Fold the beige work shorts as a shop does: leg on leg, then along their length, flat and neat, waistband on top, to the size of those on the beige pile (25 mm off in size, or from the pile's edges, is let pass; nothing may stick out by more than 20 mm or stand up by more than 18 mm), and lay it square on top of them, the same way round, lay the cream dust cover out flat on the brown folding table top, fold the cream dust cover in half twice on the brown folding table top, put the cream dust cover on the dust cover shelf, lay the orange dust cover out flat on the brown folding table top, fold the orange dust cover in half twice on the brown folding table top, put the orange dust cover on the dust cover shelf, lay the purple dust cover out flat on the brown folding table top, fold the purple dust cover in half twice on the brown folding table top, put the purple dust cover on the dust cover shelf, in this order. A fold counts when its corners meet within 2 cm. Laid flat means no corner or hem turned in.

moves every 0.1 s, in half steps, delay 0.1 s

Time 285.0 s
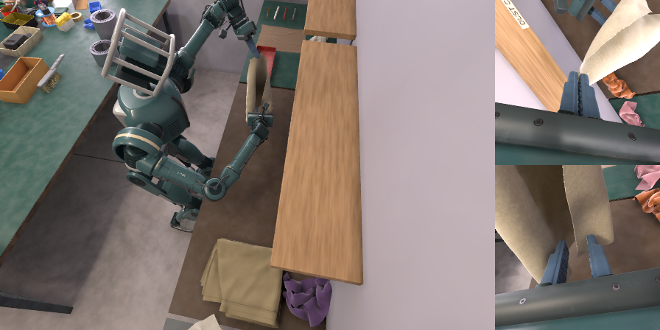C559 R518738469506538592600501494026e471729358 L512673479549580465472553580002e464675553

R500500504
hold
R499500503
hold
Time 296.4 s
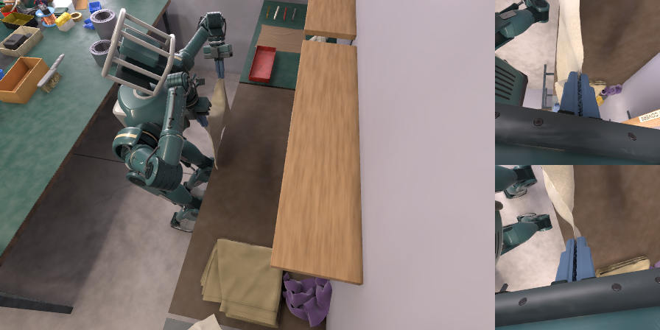C559 R460699412524597505596477481002e444662336 L472699477507586449597482483002e453694566

R471504503505498509500 L474502508500502507500
R474502503506498506500 L474502508501502509500
R476502502506500506500 L476504507502500508500
R479502503506500506500e490498494 L478504506501500506500
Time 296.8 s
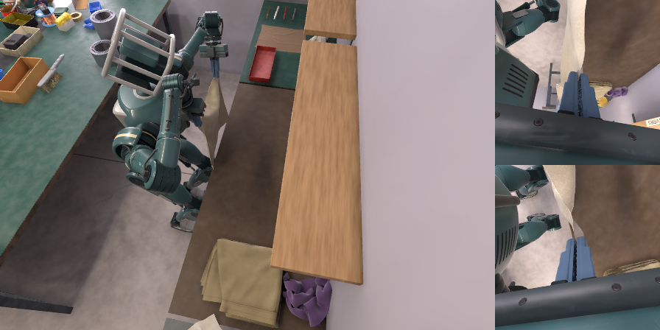C559 R454700413519598509597483481002e444662334 L467700478502586449598487482002e451695567

R485502502 L484502505
R489500502502498503500 L490500503499500503500
R494500501 L494500501
L498500501
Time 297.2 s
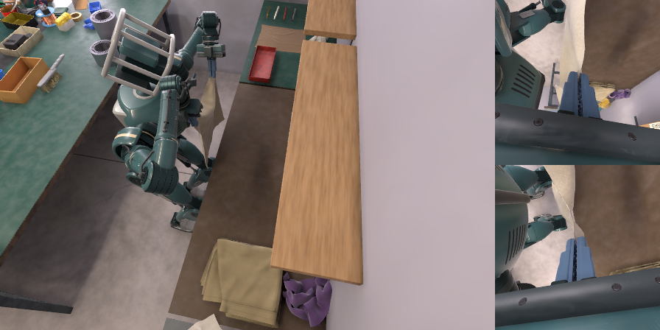C559 R452700413516598511597486482002e442662333 L464700479500586449598490482002e450696568

hold
hold
hold
hold
